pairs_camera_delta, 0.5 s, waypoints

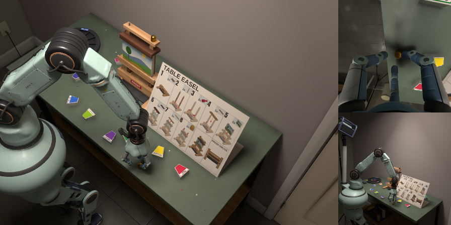R -126 195 1398, -7 66 75, 95 -19 26, 36, tips 0 -26 146, 22 13 146, -23 13 146. Base. Camera 1304, 0 -58 -81

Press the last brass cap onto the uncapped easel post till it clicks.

position x=+8 y=+18 z=+29 rotation rx=+0.5 ry=+0.0 rz=+0.0 grip=+1 thumb thumb_x=+0 thumb_y=+0 thumb_z=+0 index index_x=+1 index_y=+0 index_z=+0 middle middle_x=+0 middle_y=+0 middle_z=+0 | base forward=+0 left=+0 turn_left=+0.0
